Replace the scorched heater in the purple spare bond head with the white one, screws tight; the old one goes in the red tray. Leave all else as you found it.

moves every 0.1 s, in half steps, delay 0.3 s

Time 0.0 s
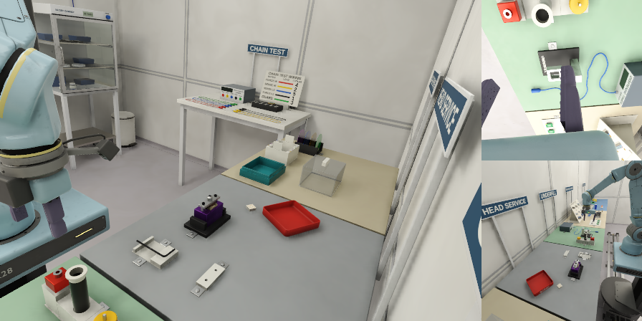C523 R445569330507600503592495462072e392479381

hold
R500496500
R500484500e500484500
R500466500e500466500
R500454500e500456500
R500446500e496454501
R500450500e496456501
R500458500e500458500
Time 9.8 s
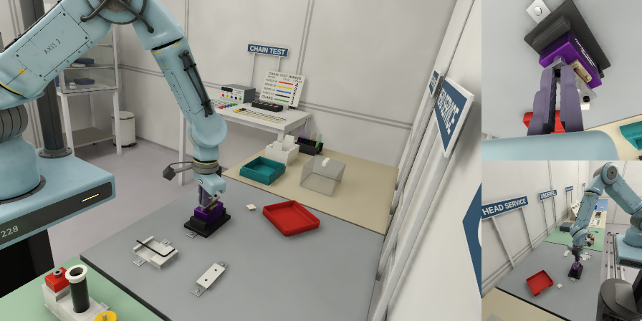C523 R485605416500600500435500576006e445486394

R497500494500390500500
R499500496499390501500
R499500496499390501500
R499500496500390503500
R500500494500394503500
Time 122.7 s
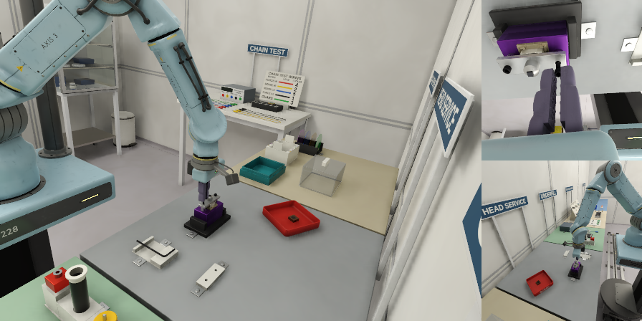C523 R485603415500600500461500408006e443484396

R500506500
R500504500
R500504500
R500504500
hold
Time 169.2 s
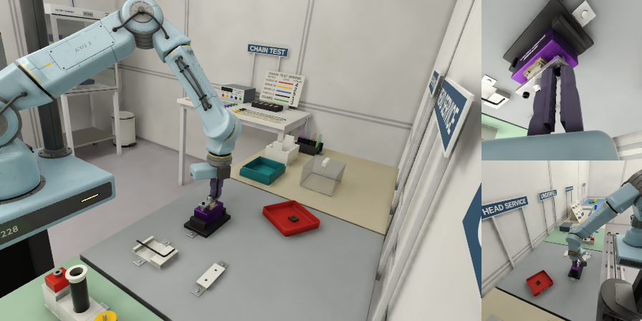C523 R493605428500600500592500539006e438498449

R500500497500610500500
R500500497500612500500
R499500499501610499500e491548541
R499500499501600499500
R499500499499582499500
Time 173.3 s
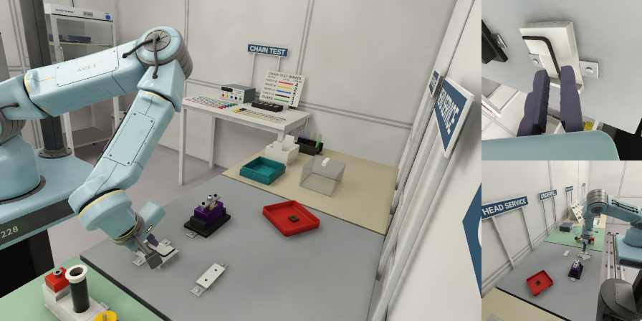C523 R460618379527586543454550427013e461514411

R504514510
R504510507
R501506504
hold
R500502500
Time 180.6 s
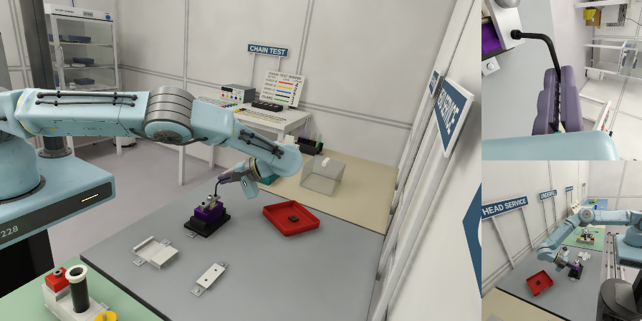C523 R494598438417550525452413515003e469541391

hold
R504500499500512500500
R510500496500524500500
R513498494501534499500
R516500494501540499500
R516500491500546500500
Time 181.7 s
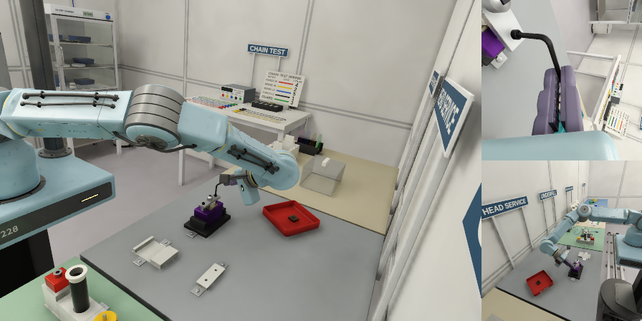C523 R498597436434549557462413532003e466537374

R509500481499550501500e463476430
R508500479499550501500
R504500478497550500500
R502500476497550500500
R501500477499550501500
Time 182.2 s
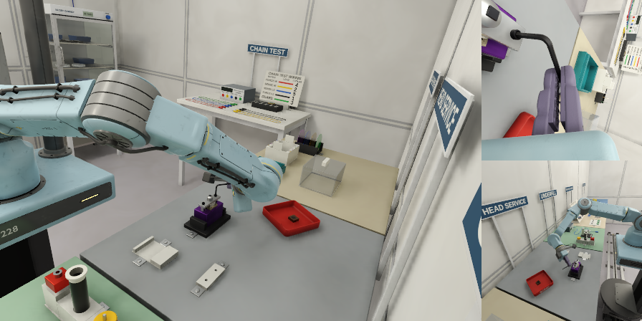C523 R502597433464549579479413545003e458530355

R498500477500552503500
R495500477499550501500
R494500478499550501500
R491500478500550503500
R490500480500550503500
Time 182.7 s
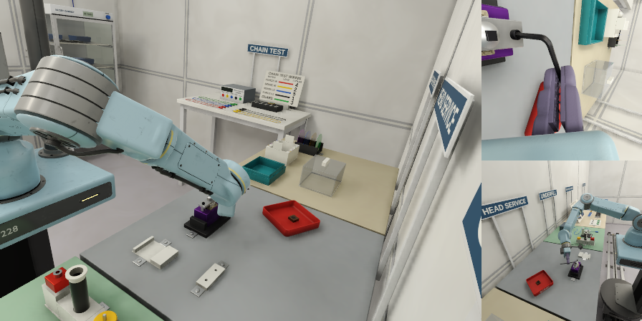C523 R503597428510550586505413549003e447526339

R487502482500548503500
R485502484500546503500e475550463
R482502484500548503500e485536478
R481500485500550503500e499518496
R481500488501550501500e514500512
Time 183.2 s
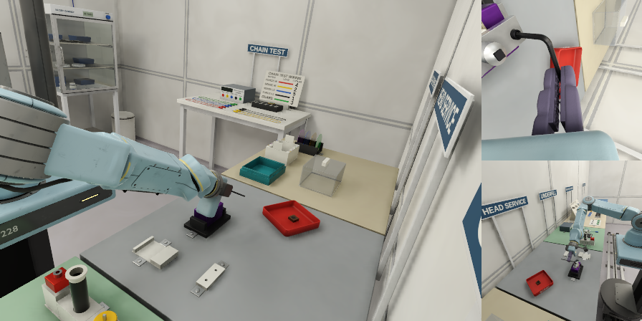C523 R502597423548550572527413542003e438535325

R479500489501548501500e526484528
R478500491501550501500e538474544
R478500493501550501500e547466557
R476500495501548501500e549470566
R476500498499546501500
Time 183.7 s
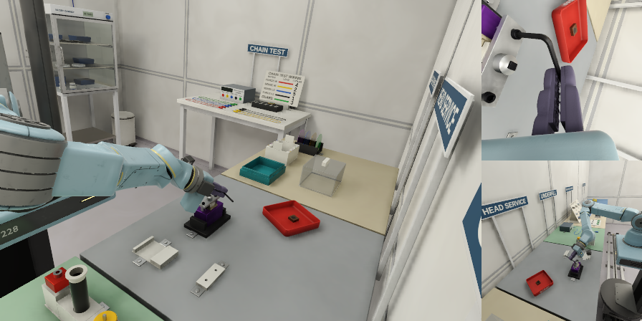C523 R499597419576550542544413525003e439540326

R479500500500540500500
R479500503501536501500
R481500503501532501500
R483500505501524501500
R488500505501512501500
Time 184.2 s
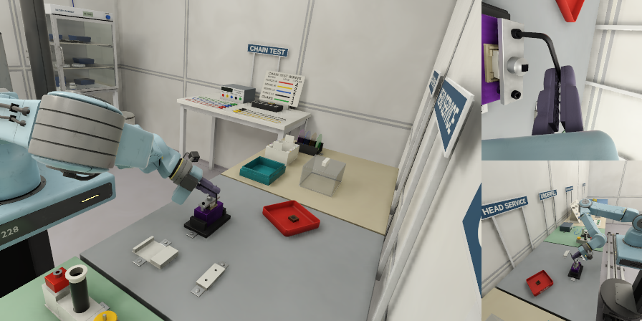C523 R495597417587550505550413504003e451536341

hold
R491500505501500501500
hold
hold
R491500505501504501500
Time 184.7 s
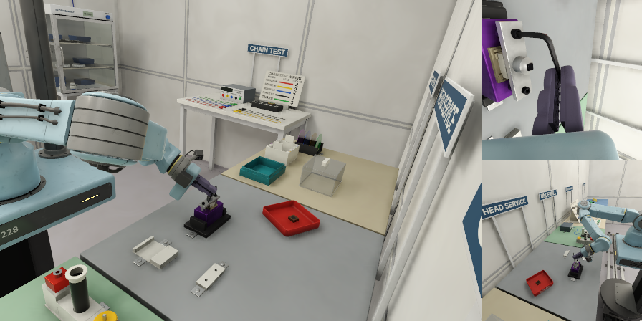C523 R493597417586550489550414494003e456537349

R487500506501512501500e513500526
R485500508500518500500e519496539
R485500508501520501500e519488548
R487500509501518501500e516482545
R488500508501514501500e512484537
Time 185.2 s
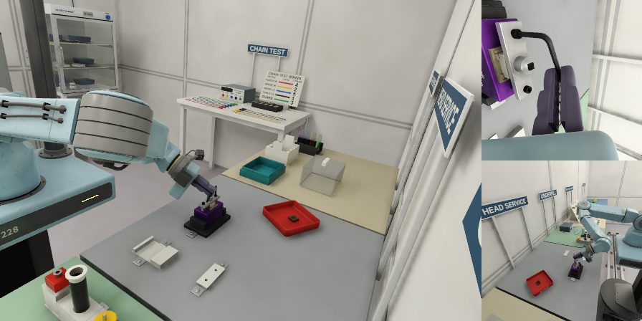C523 R492597417585550484550414491003e458536352

hold
hold
R493500507501500501500
hold
hold
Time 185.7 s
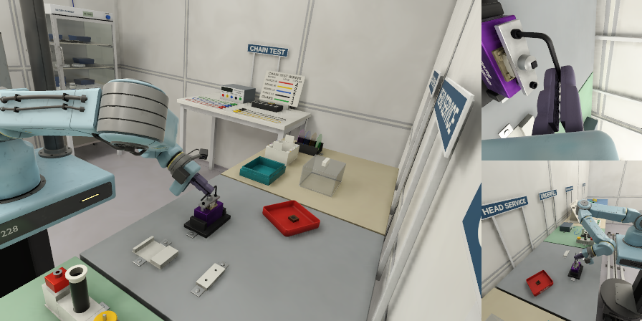C523 R491597417581550471548414484003e461533361

R503500503501488501500
R508500500500480500500
R510500499501480499500
R508500500499484499500e486520461
R506498500500490500500
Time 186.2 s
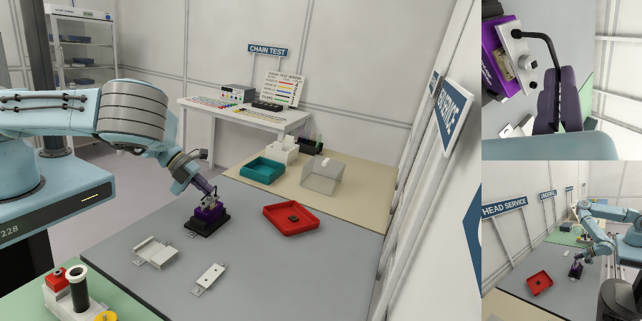C523 R491597417581551471548414484003e461534359

R504496502500494500500
R503492500499494499500
R503492500
R501492501
R500490500
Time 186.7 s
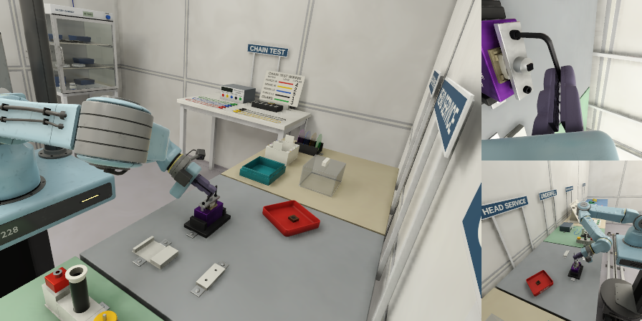C523 R492597417585551484550414491003e458538351

R500490500
R500492500501496501500
R501494504501478501500
R504494507500460500500e465514438
R504496510500450500500e454514426
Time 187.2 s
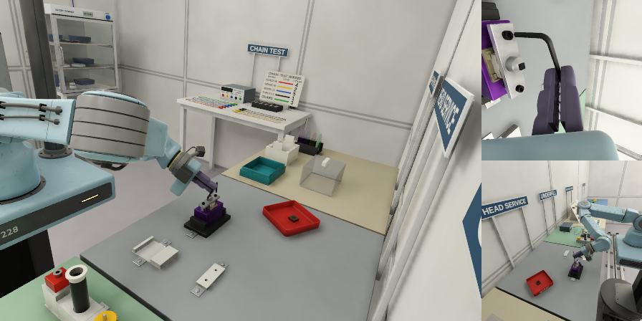C523 R493594417585550485549413492003e457536350

R502498514500446500500e446528417
R499498514500442500500e437546414
R498498513500444500500e438552424
R499498511501446499500e442548437
R499500511501448499500e450536451
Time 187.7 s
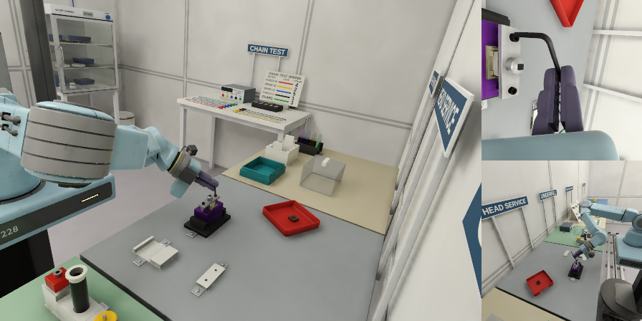C523 R494593419586551510550414507003e447539335

R498500510500450500500e460518466
R498498510500450500500e473480479
R498498510500452500500e487444495
R497498508500452500500
R498498507501452501500
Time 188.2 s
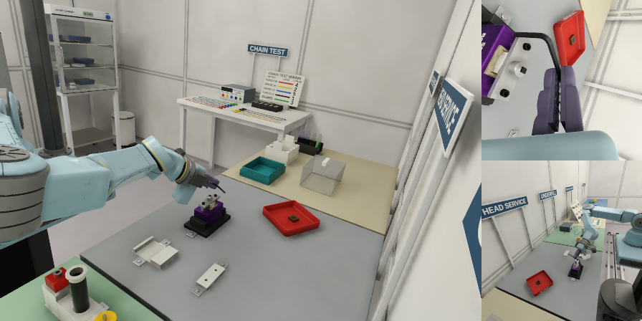C523 R493593422571550549541414529003e434549320

R497498506501454501500
R495500507500454500500
R495498507500454500500
R495496507500454500500e532436565
R494498505501454501500e533456560
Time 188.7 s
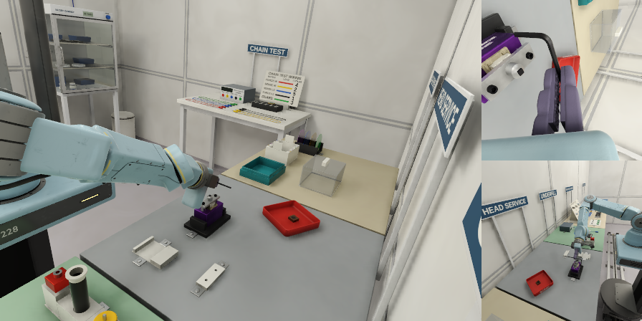C523 R492593425540550577523413545003e434529324

R493498504501452501500
R493500504500446500500
R493498504499438501500
R493500504499436501500
R491500502501434501500
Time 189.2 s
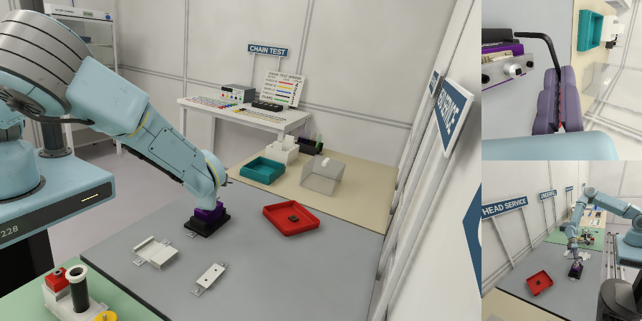C523 R491592426504550587502413550003e443514340

R493498501501430501500
R494498500499428501500
R493498498500426500500
R494500497501428501500
R496504498500440503500
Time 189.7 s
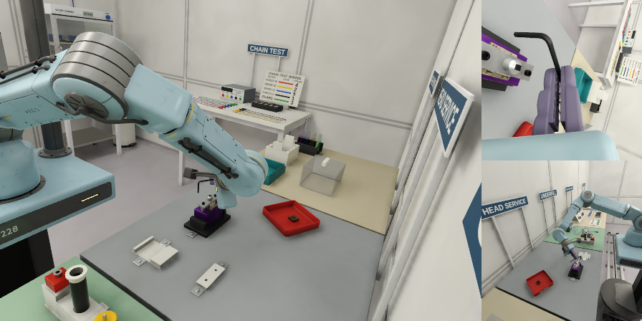C523 R489592426454550574473413542003e455520355

R499508501500460503500
R497510500500478500500
R499512499
hold
R500504500
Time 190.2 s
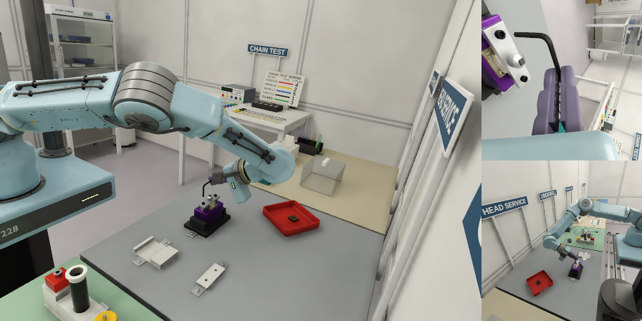C523 R489593426422550537455413522003e464529373

hold
hold
R493500504500480503500
R484500506500458503500
R480500508500442503500
R476498500499436501500
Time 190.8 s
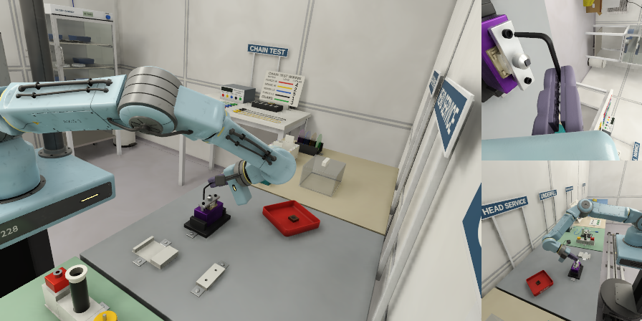C523 R489594425421550535454414520003e465530374

R476498498500432500500
R478498496500432500500
R480500493500440500500
R485500492500452500500
R490502495500470500500
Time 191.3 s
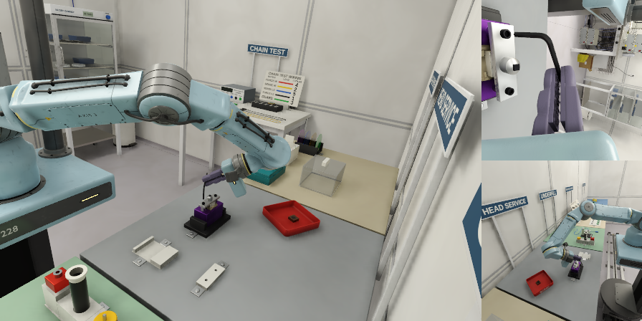C523 R483594426413549492451413496003e467529392

hold
hold
hold
hold
R504506499500508500500
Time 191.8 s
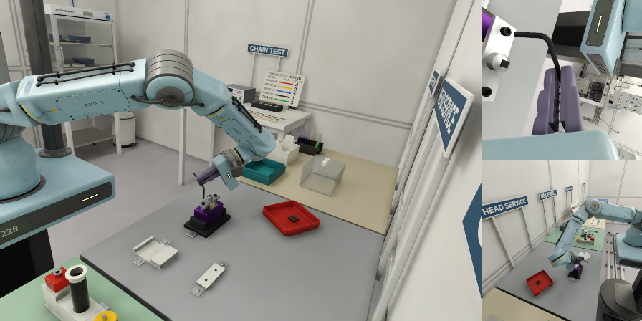C523 R480594425422549462456413479003e466524402

R507512499500516500500
R508512500500520500500e507524478
R506506503500518500500
R501504501500512500500
R499504501
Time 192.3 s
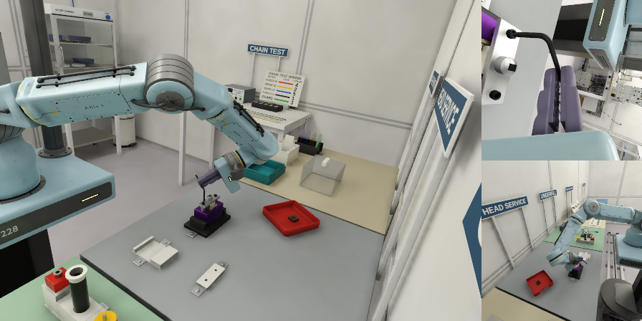C523 R481596424420549466455413481003e467526400

hold
R497504500
R497504500500498500500
R496504498500496500500
R497506500503494500500
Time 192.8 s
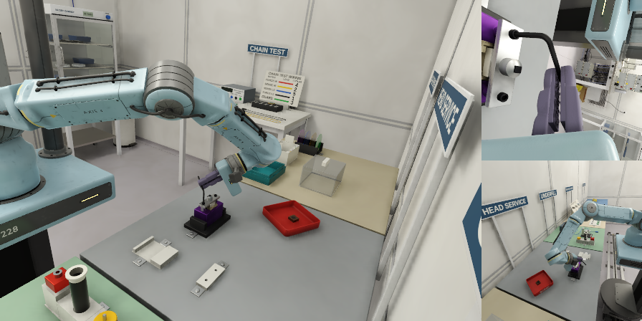C523 R481597425417549473453413486003e467529397

R500506500503496500500
R504506502503508500500
R507504502503516500500
R504504499503508500500
R500506497503494500500
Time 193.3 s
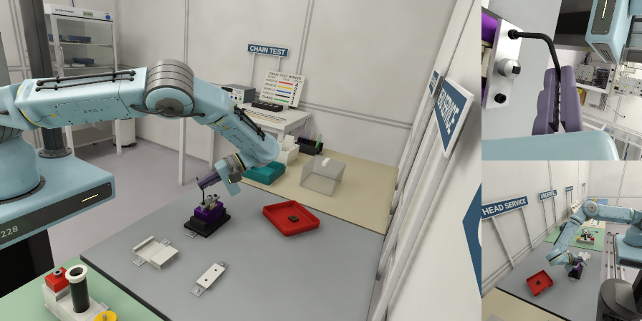C523 R481597425418549471453413485003e467529398

R497506497501490499500
hold
hold
hold
R501500499
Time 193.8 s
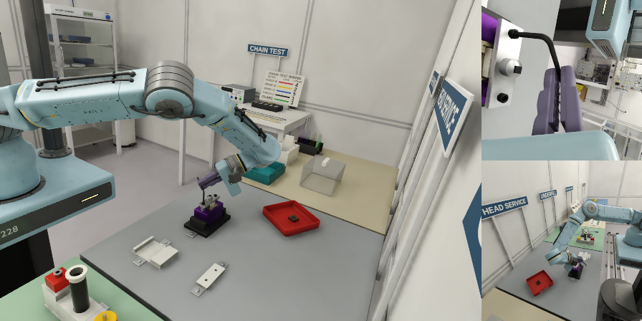C523 R481597425417549473453413486003e467529398

R501496499
R501494499
R500492500
R500490500
R500490500
hold
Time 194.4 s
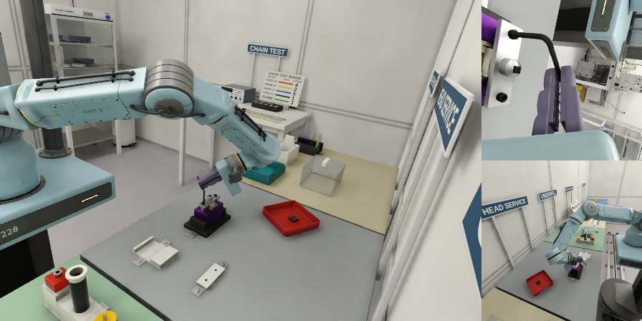C523 R481597425417550473453413485003e467528397

R500498500
hold
hold
R500504500503502500500
R500510500506504500500
R501510499503506500500
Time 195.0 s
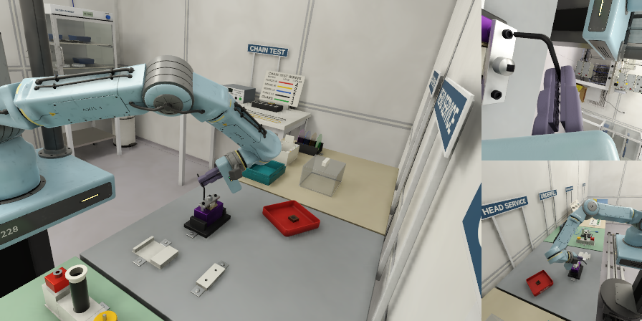C523 R481595425417550473453413485003e467527397

R503506500500506500500
R500504500
R497504500
R497504500
R499504501
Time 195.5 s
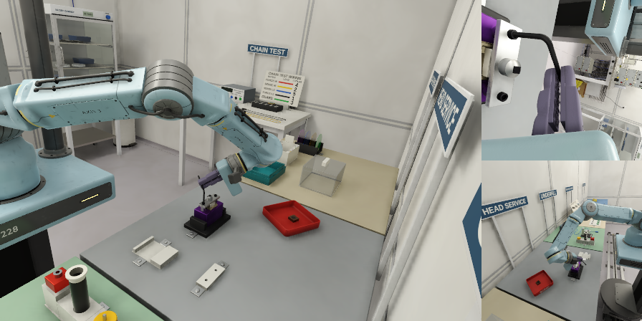C523 R481597425416550478452413485003e467529396

R497506500503498500500
R496506498503496500500
R497506500503496500500
R500506500501496501500
R503506500501506501500
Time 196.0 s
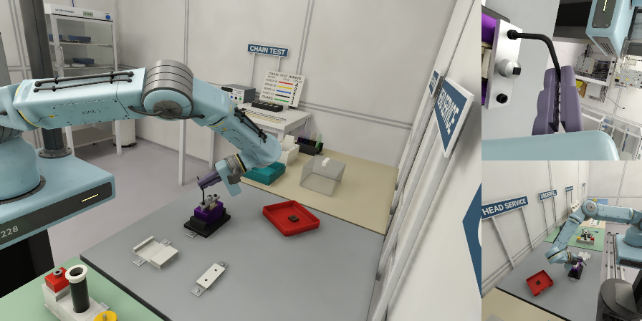C523 R481597425417550477452414485003e467529395

R507506502503516500500
R504506499503508500500e502512482
R500506497501494499500
R497506497501492499500
hold
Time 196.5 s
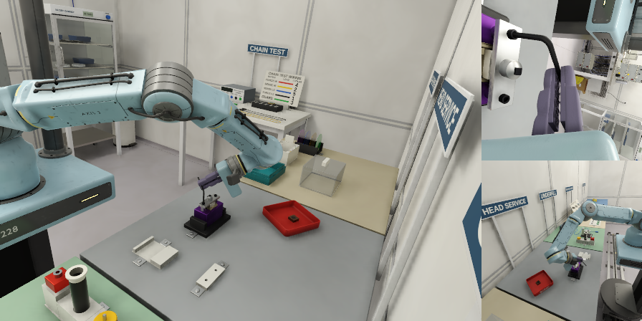C523 R481597425415550481452413488003e467530395

hold
R501502499
R501498499
R501494499
R501492499
R504490502500512500500
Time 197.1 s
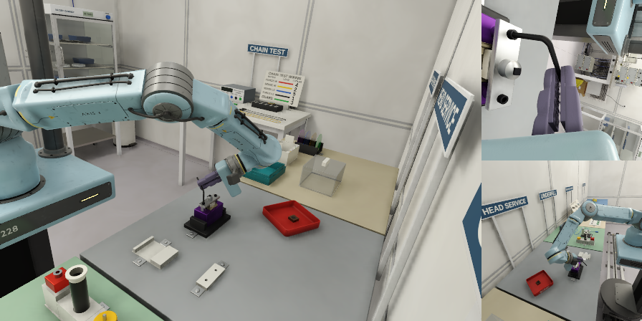C523 R481597425416550478452413486003e467530394

R508490503500524500500
R510494502500526500500
R506496503500518500500
hold
R500500500500502500500
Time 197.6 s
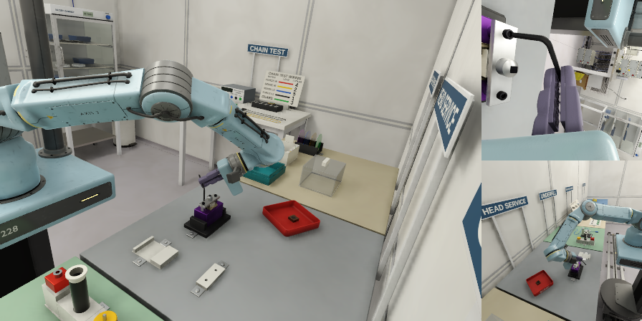C523 R482595425415550486451414489003e467529392

hold
hold
R501506499504502502500
R501510499506506503500
R501510499504506502500
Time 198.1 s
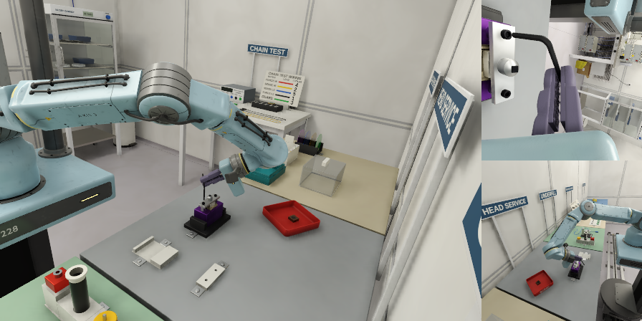C523 R483595426414550493450414493003e467530389

R501506501501506499500
R500504503
R500504500
R497504500
hold
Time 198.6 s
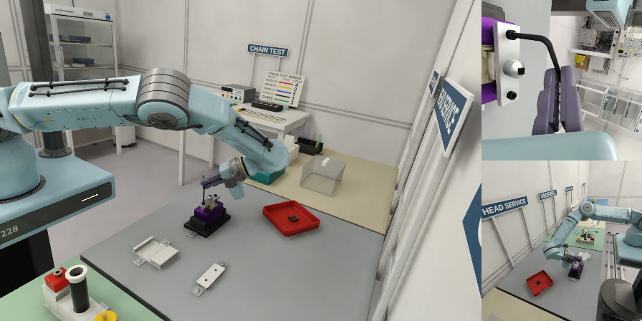C523 R483597426413550498450413493003e467532387

R497506500500498500500
R497506500501496501500
R497506500501494501500
R499506499
R504506499501506499500
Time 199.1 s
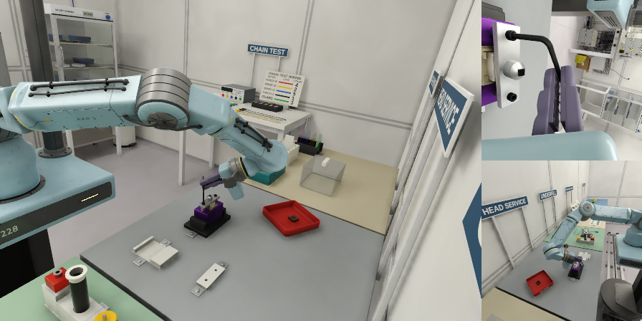C523 R482597426413550497450413494003e467532387

R508506500501516499500
R504506499503508500500
R499506499503494500500
hold
R499506499
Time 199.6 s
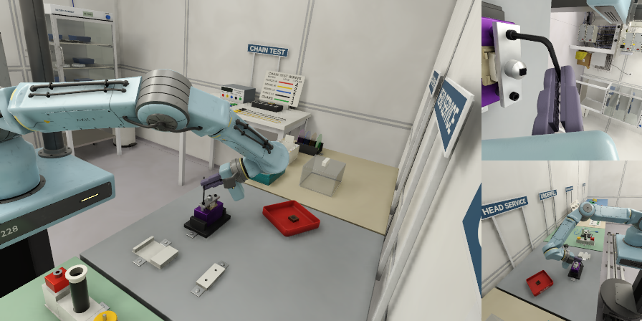C523 R483597426413549500451413496003e468532387

hold
hold
R500502497501498499500
R499498499
R499496499
R499492499501496499500
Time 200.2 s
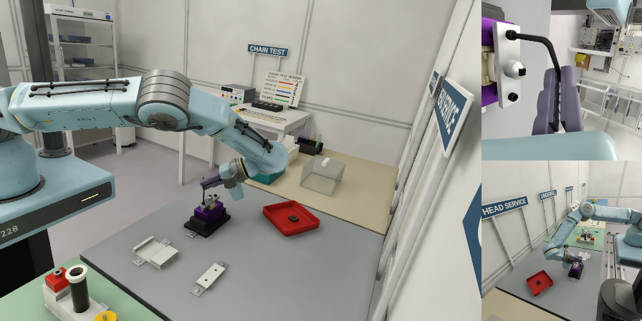C523 R483597426413549498451413495003e468532388

R492490497500472500500
R483490494500450500500
R483494496500452500500e497478544
R489496494500464500500e497486530
hold
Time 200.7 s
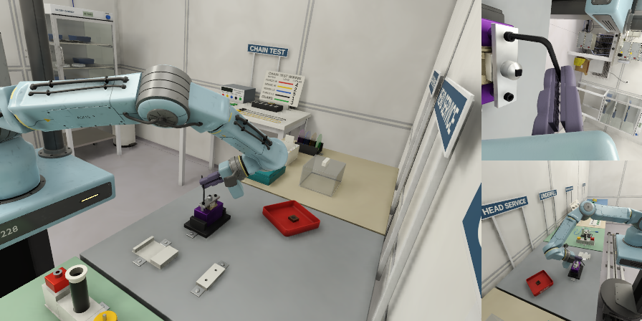C523 R482596425414550491451413490003e467530390

R499498501500494500500
hold
hold
R501506499501502504500
R503510497503504506500
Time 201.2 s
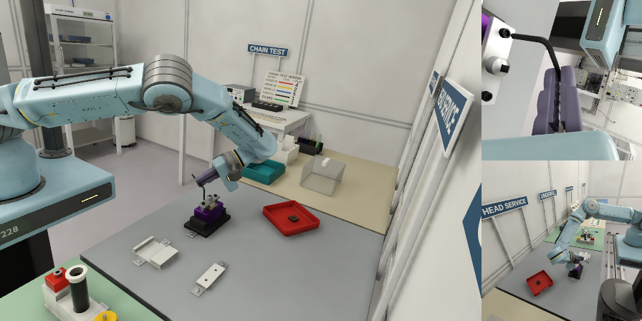C523 R479595424419550469456413477003e467526397

R501510499501504504500
R500506500500504500500
R499504501
R499504501500502500500
R497504500
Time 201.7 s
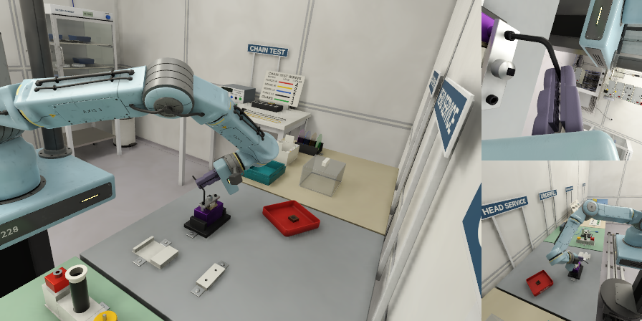C523 R480596424418548470457413476003e467528397

R497504500
R497506500501498501500
R497506500501496501500
R497506500503494500500
R499506499
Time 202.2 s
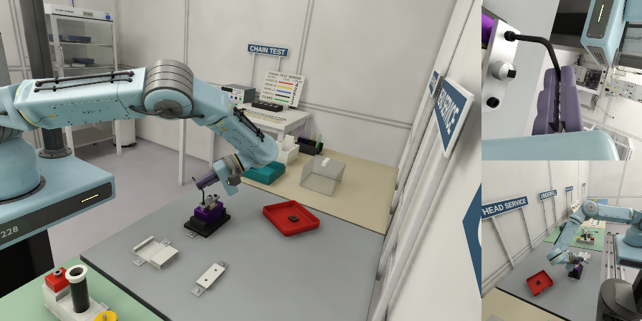C523 R479597424417548471457413478003e467529396

R503506500503506500500
R507506502501516501500
R506506500503508500500
R500506497503494500500
R497506497
